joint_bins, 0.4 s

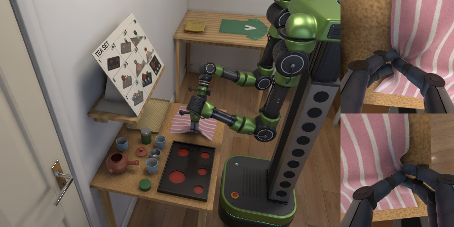R joints -20 -1 114 36 -91 125, 431 -23 35, 1 2 -100, -13 -99 -2, 0, tips 0 4 143, 12 15 144, -12 11 147. L joints 3 -2 115 43 -106 106, 440 166 35, 1 -2 -100, 8 -100 2, 0, tips 0 1 144, 12 -7 148, -12 -13 143. Torso joints 573. Base. Camera 314 1288 1070, 17 -75 -64, -98 -22 0

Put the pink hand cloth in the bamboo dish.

124 135 162 119 109 140 0 128 128 128 128 128 128 128 128 128 129 135 162 134 113 143 0 128 128 128 128 128 128 128 128 128 128 128 128 128
